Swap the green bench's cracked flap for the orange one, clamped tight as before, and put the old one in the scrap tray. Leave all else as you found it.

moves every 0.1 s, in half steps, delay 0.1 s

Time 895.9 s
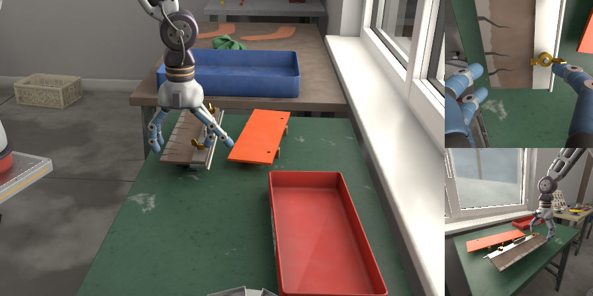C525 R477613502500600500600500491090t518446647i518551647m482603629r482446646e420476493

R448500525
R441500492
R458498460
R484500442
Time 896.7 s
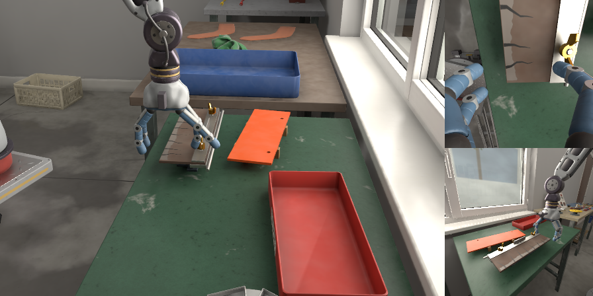C525 R471613498500600500600500492090t518446647i518551647m482603629r482446646e416474491

R524500554
R490500558
R457500543
R442500513
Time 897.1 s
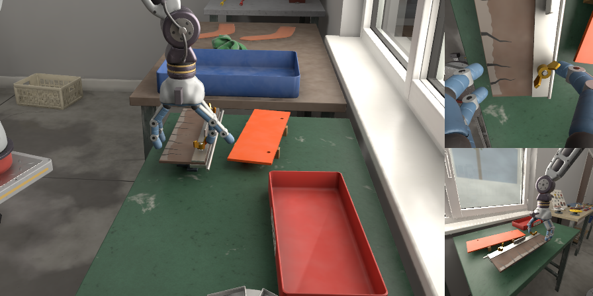C525 R476613507500600500600500491094t518446647i518555646m482603629r482446646e419476495

R447498477
R467500451
R503500447
R532500459
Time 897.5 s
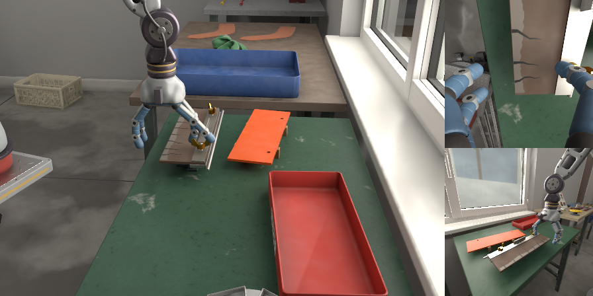C525 R466613504500600500600500491093t518446647i518555646m482603629r482446646e413473493

R530500478
R511498493
R501482498
R502468501
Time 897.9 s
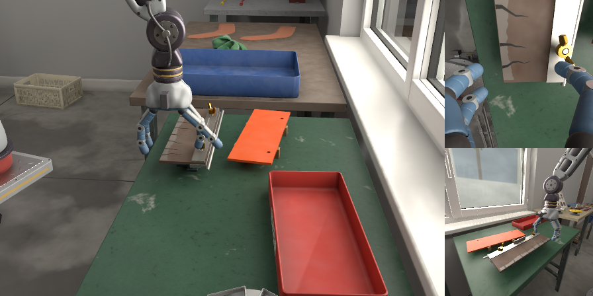C525 R471613498500600500600500491093t518446647i518554646m482603629r482446646e416474491

R511466506
R525476514
R544486524
R555494533
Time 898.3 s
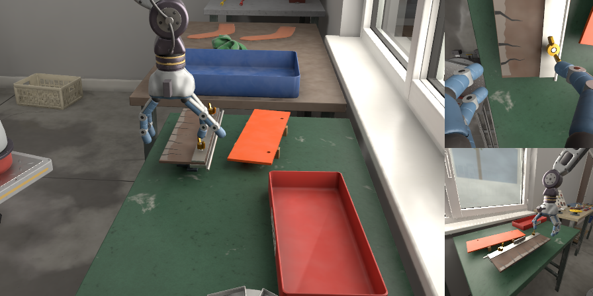C525 R473606500500600500600500491093t518446647i518554646m482603629r482446646e412472491

R557498534
R549500528
R529500515
R511500506
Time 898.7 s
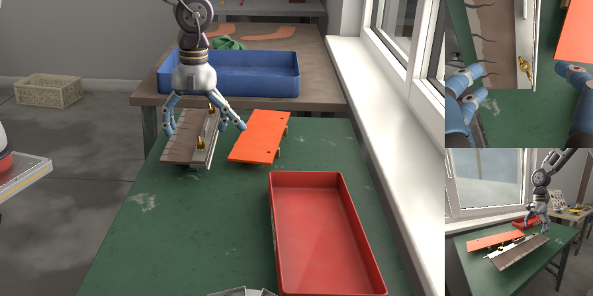C525 R485606506500600500600500491093t518446647i518554646m482603629r482446646e420476494

hold
hold
R498516499500474500500t500492500i500497500m500470518r500502500
R498532499500448500500t500496500i500494500m500466518r500506500
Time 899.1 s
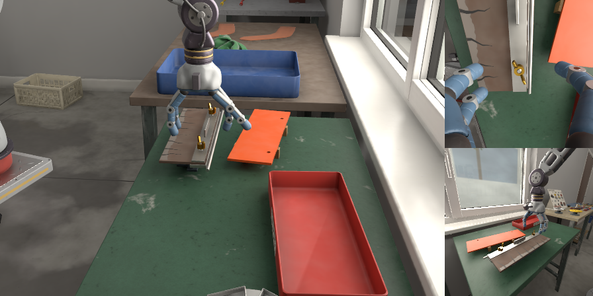C525 R486606507500600500600500491093t518446647i518554646m482603629r482446646e420476494

R500538500500440500500t500501500i500491500m500469513r500509500
R500532500500448500500t500507500i500490500m500481504r500511500
R500520500500468500500i500489500m500487501r500511500
Rt500505500i500489500m500488500r500511500
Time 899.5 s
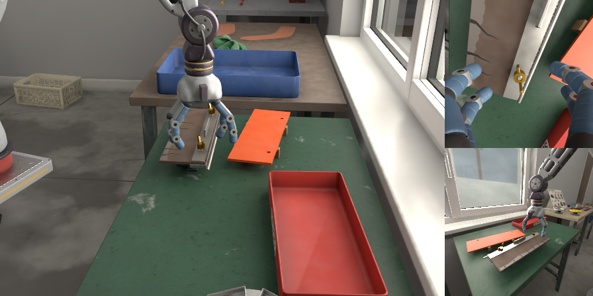C525 R486613507500600500596500529085t518445647i518546646m482567646r482455646e425479495

Rt500506500i500488500m500489500r500511500
Rt500508500i500488500m500489500r500512500
Rt500509500i500488500m500489500r500512500
Rt500509500i500489500m500489500r500512500
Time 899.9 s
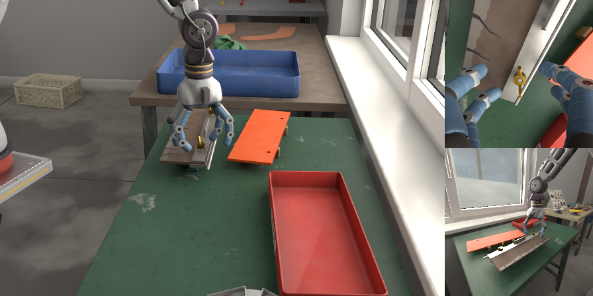C525 R486613507500600500594500534063t518453647i518532646m482552647r482468646e425479495

Rt500509500i500494500m500489500r500505500
Rt500510500i500496500m500488500r500505500
Rt500510500i500496500m500488500
Rt500510500m500488500r500503500
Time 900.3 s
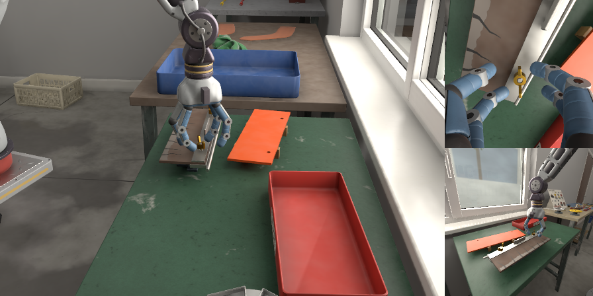C525 R486613507500600500594500534042t518465647i518522646m482538647r482478646e425479495

Rt500511500m500489500
Rt500505500m500489500
Rt500505500m500495500
Rt500504500m500495500
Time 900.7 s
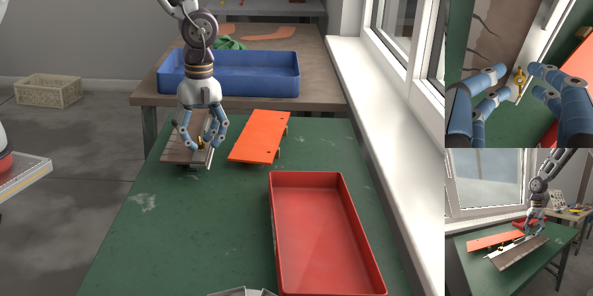C525 R486613507500600500594500534026t518477647i518519646m482525647r482481646e425479495

Rt500504499i500496499m500496499r500504499
R500502500t500501500i500499500m500499500r500501500
R501504498500502500500t500503500i500497500m500497500r500503500
Rt500504501i500497501m500496501r500504501
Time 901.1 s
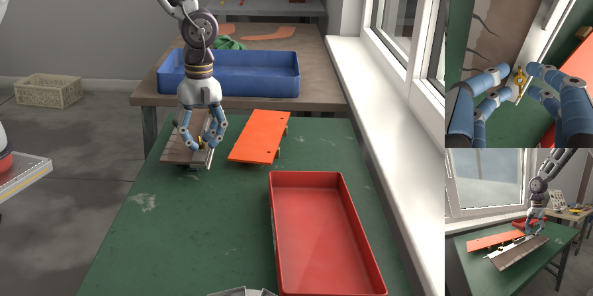C525 R486613507500600500594500534020t518481646i518517646m482520646r482483646e425479495

Rt500505500i500496500
Rt500505500i500495500m500495500r500505500
Rt500506500i500495500m500494500r500506500
Rt500505500i500495500m500494500r500506500
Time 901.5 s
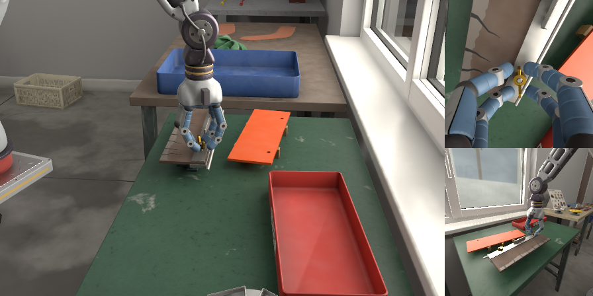C525 R486614506500600500594500533011t518487647i518513646m482516647r482487647e426480495

Rt500505500i500495500m500494500r500505500
Rt500505500i500495500m500494500r500506500
Rt500501500i500500499m500494500
Rt500505497i500493496m500492496r500508496
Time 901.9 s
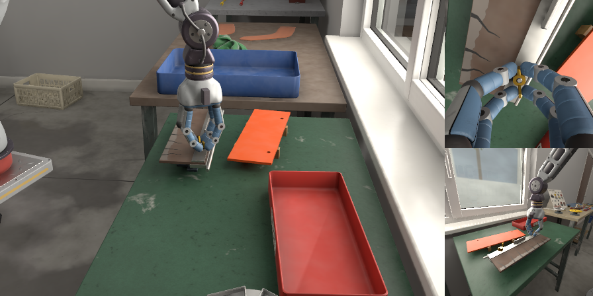C525 R486614506500600500594500533002t518492647i518509647m482510648r482492647e426480495

Rt500510495i500485493m500485492r500515492
Rt500514493i500479490m500480488r500521488
Rr500520489
Rm500481490
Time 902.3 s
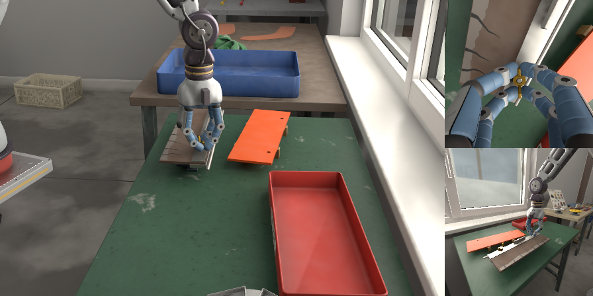C525 R486614506500600500594500533000t518493646i518508646m482508647r482494647e426480495

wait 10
R500498500
R500488500
R500476500
R499468489500504500500
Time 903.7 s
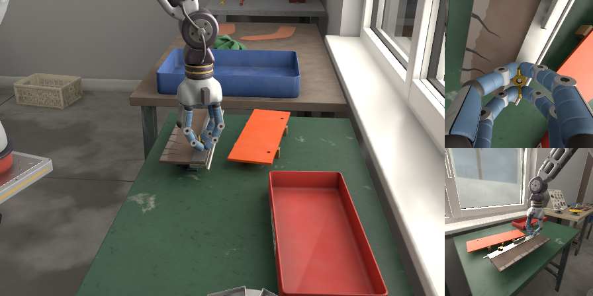C525 R486613506500600500594500533000t518493646i518508646m482508646r482494647e425479495

R497466475500510500500
R493474444500518500500
R490486419500524500500
R488500407500526500500
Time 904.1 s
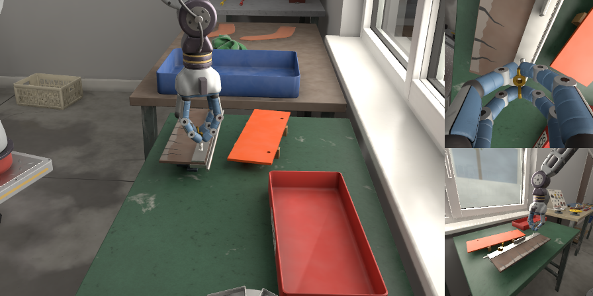C525 R485606501500600500596500526000t518493646i518508646m482508646r482494647e420476491

R490510409500526500500
R490530421499524502500
R491550437497522500500
R495568458498524499500
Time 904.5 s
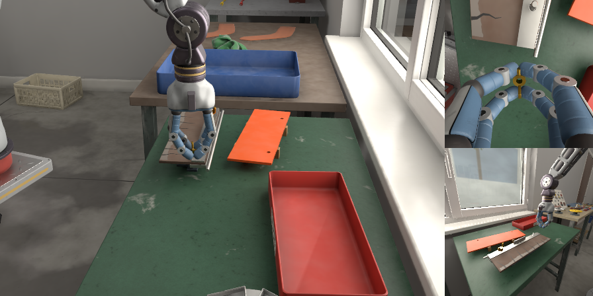C525 R483609482500600501600500508000t518493646i518508646m482508646r482494646e420476483

R498578473500524500500i500482491
R500572487500516500500
R498554496498508499500
R498528499
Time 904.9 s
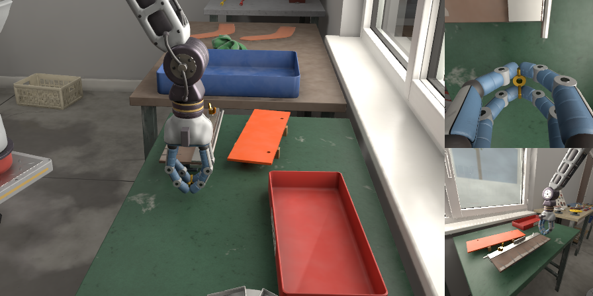C525 R482624475500600500600500492000t518493646i518508646m482508646r482494646e430482479

R500510500
R500500500500500500500
hold
Rt500511495i500485493m500485493r500516492
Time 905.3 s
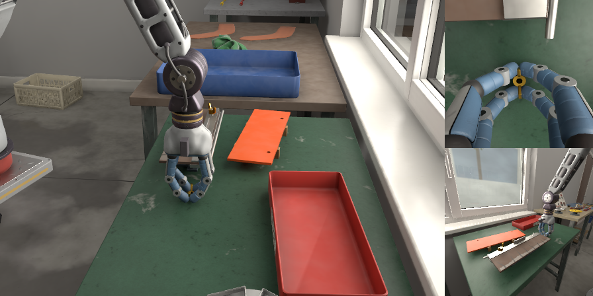C525 R482628475500600500600500491000t518493646i518508646m482508646r482494646e433484479

Rt500504498i500494498m500494498r500506497
R502498501t500499500i500501500m500501500r500499500
hold
hold
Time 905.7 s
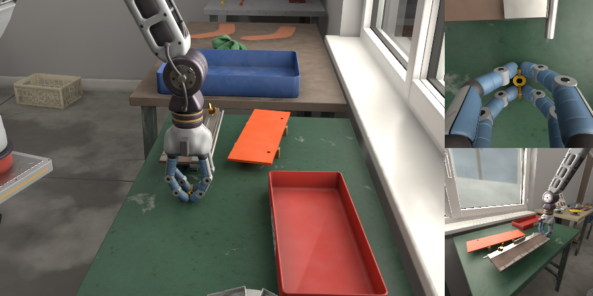C525 R482627475500600500600500491001t518492647i518509646m482509647r482493647e433484479

Rt500499500i500500499m500500499r500500499
R500496500t500497500i500502500m500502500r500498500
R500474500t500493500i500507500m500506500r500492500
R499448502500498500500t500491500i500510501m500509500r500489500
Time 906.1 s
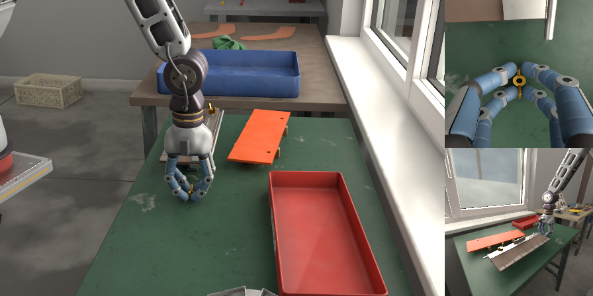C525 R482627475500600500600500491004t518490647i518510646m482511647r482491647e433484479

R500430510500494500500i500507500m500507500
R502422520500490500500r500495500
R503430538500486500500i500501500m500501500
R504446556502486501500
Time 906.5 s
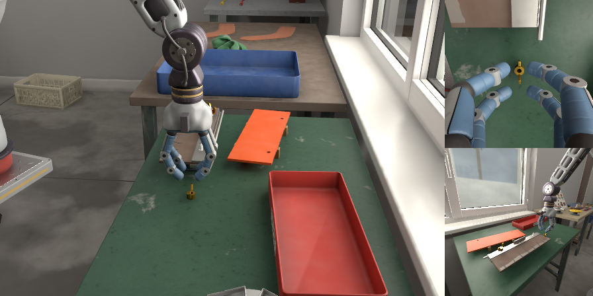C525 R482614477501600500600499495022t518481647i518519646m482519647r482481647e423477481

R507468579500486503500
R511482594500484500500
R511494607500482500500
R510498611500482500500
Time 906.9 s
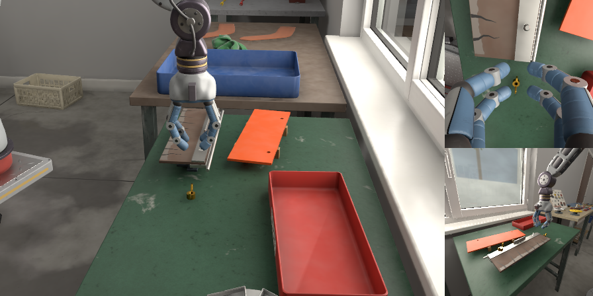C525 R484605493500600499600500506022t518481647i518519647m482519647r482481647e418475488

R511500613502482501500
R510500611502482501500
R510502614501482498500
R510500614501482498500
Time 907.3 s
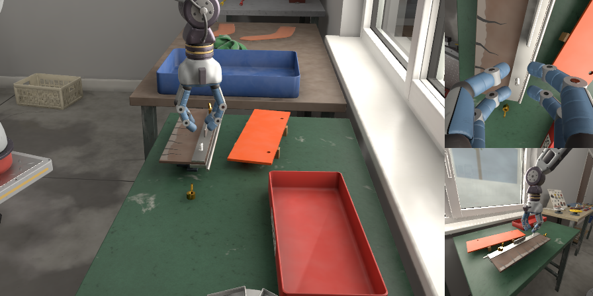C525 R486605517500600499598501519022t518481647i518519647m482519647r482481647e421477499

R511500613502482501500
R511502613502482501500
R510504611502482501500
R511504607501482498500
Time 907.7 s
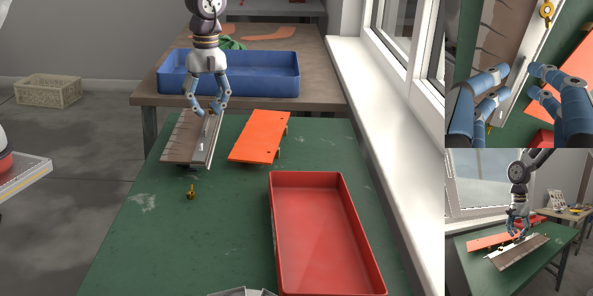C525 R489605541500600499595501532022t518481647i518519647m482519647r482481647e424482511

R508512587501486498500
R505522562503490500500
R503534532502494501500
R501538511
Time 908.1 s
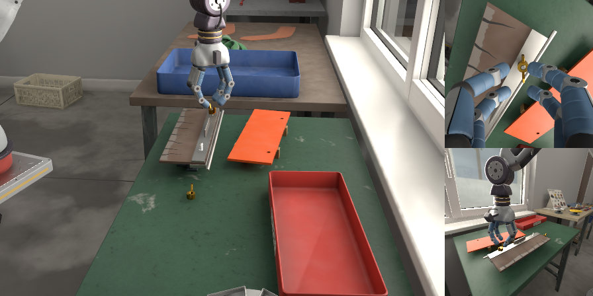C525 R491608560500600500591500542022t518481647i518519647m482519647r482481647e427488521

R502528501
hold
hold
hold
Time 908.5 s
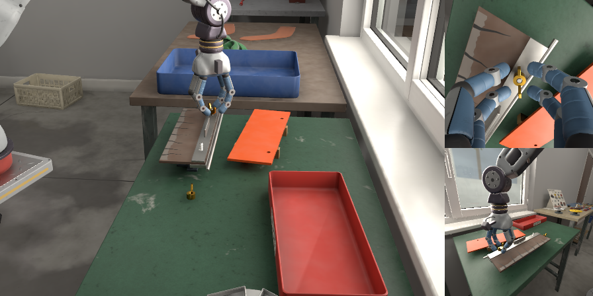C525 R491614561500600500590500543022t518481647i518519647m482519647r482481647e430491523

R500502500500502500500t500504500i500497500m500497500r500503500
R500502500500504500500t500506500i500495500m500495500r500505500
Rt500506500i500495500m500495500r500505500
Rt500506500i500495500m500495500r500505500
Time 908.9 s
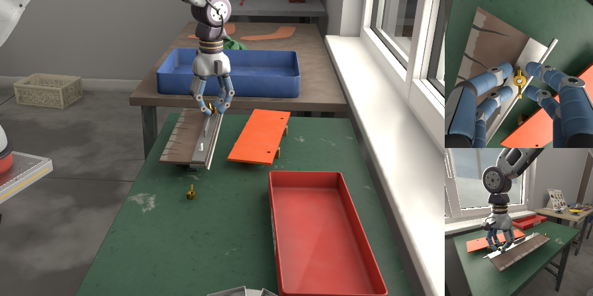C525 R491614561500600500591500542015t518486647i518516647m482516647r482484647e430491523

Rt500506500i500495500m500495500r500505500
Rt500506500i500495500m500495500r500505500
Rt500506500i500495500m500495500r500505500
Rt500502500i500495500m500495500r500505500
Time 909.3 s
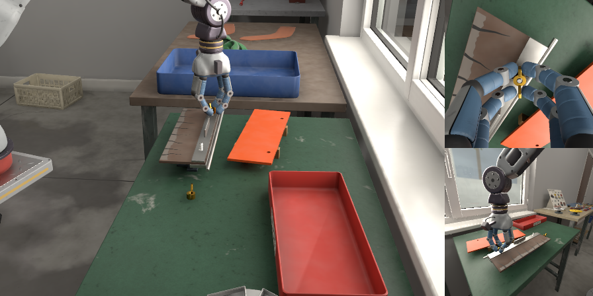C525 R491614561500600500591500542003t518493647i518511647m482510647r482489647e430491523

Rt500500499i500500499m500494500r500506500
Rt500505497i500494497m500495497r500505497
Rt500511495i500487494m500488494r500512494
Rt500516493i500480491m500481490r500518490
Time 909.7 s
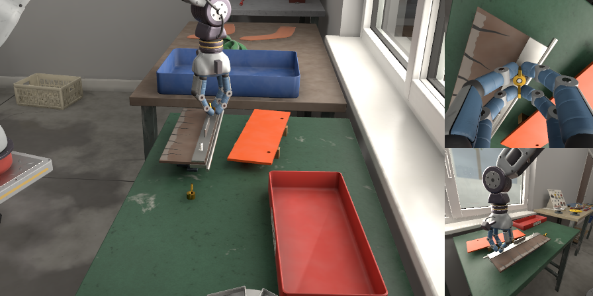C525 R491614561500600500591500542000t518494647i518510647m482508647r482492647e430490523

Rt500515493i500479490m500480490r500519490
R500498500
R500488500m500481490
R500476497
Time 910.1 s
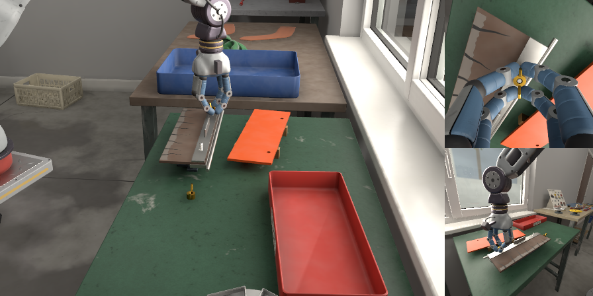C525 R491613561500600500591500542000t518495646i518509647m482507646r482493646e430491523

R497468488500502500500
R494468472500504500500
R488474443500508500500
R484486417500512500500
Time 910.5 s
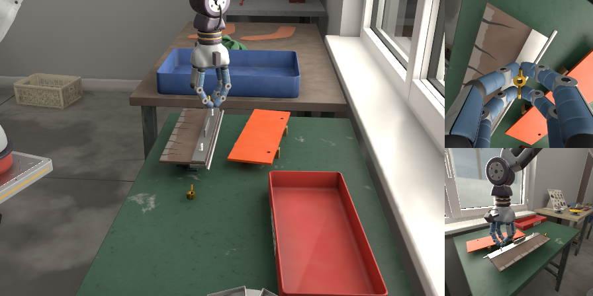C525 R490607557500600500592500540000t518495646i518509647m482507646r482493646e427487520

R480492398500514500500
R476498393500514500500
R478498392498514499500
R478500392497514500500
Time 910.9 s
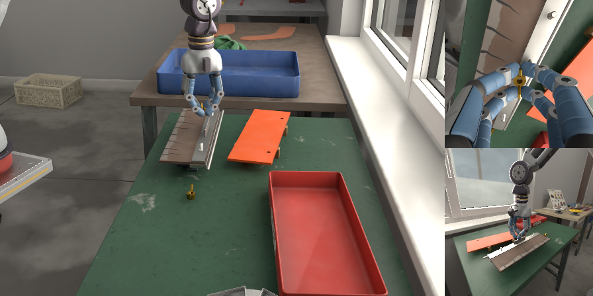C525 R485606535500600501595500530000t518495646i518509647m482507646r482493646e422480509

R479500390499514502500
R479500390500516500500
R476498390500516500500
R478500392497514500500
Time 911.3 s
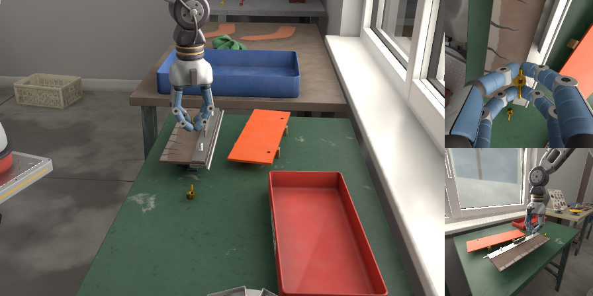C525 R480606512500600501598500519000t518495646i518509647m482507646r482493646e418475498

R478500392497514500500
R478500392500514500500
R476500390500514500500
R478500392497514500500
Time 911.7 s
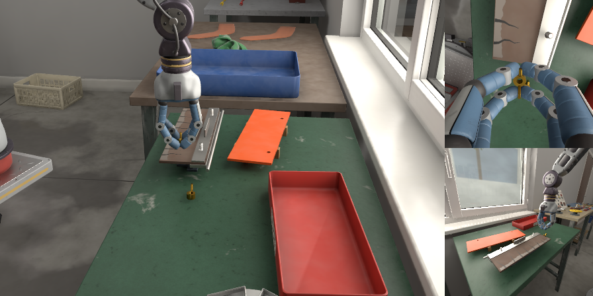C525 R475606489500600501600500509000t518495646i518509647m482507646r482493646e413472487

R480506401497514500500
R483518414499512502500
R485536428499510502500
R488552443498510499500
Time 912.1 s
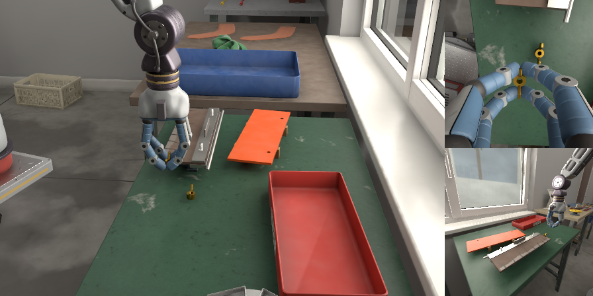C525 R471608469500600501600500500000t518495646i518509647m482507646r482493646e412472479

R492568461498512499500
R496576476498512499500
R499568489
R500548497500502500500
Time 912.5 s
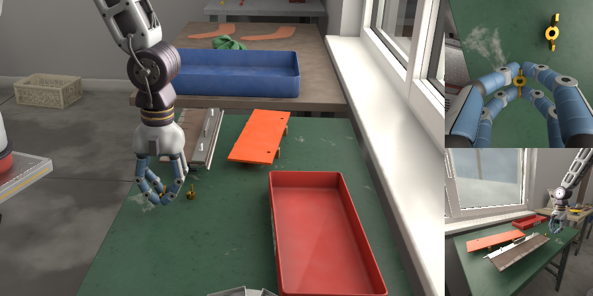C525 R469623462500600500600500492000t518495646i518509647m482507646r482493646e422477472

R500526500
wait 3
Rt500507497i500489496m500490496r500510496
R500498500t500501500i500499500m500499500r500501500
Rt500499500i500501500m500501500r500499500
